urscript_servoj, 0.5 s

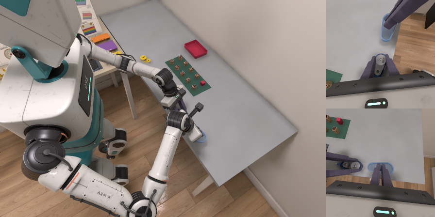R joints 55 30 -59 104 -135 83 37, 557 -90 82, 46 19 -87, 38 -92 0, 7. L joints 38 17 -45 101 -142 85 7, 516 14 30, 35 -35 -87, -71 -71 0, 36. Torso joints 350. Base. Camera 344 -427 866, 8 52 -85, 99 -14 0
servoj([0.9642, 0.5304, -1.0211, 1.8163, -2.3616, 1.4564, 0.6461]) # right
rq_move(241) # right
servoj([0.6581, 0.2992, -0.7864, 1.7712, -2.4847, 1.4799, 0.1169]) # left
rq_move(183) # left
set_torso([0.350])
set_base([0.000, 0.000, 0.0000])

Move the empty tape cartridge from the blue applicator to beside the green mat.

rq_move(255) # right
servoj([0.7219, 0.2899, -0.7344, 1.7783, -2.4957, 1.5755, 0.2171]) # left
rq_move(254) # left
set_base([0.000, 0.000, 0.0002])
